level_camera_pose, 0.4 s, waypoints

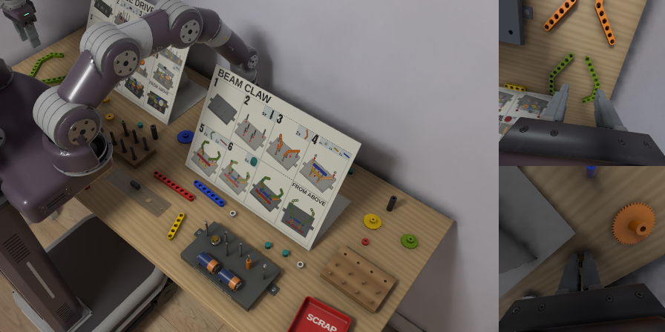R -9 1012 999, 2 100 -5, -35 6 94, 10. L -674 896 1230, 0 100 -1, -77 1 63, 45. Base. Camera 1029, 0 78 63, 100 0 0
R498753500502600495465506594010 L331724557500600499423501563045 B500500500

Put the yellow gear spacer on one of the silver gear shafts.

R492740501502600494462507592000 L331724557500600500423500563045
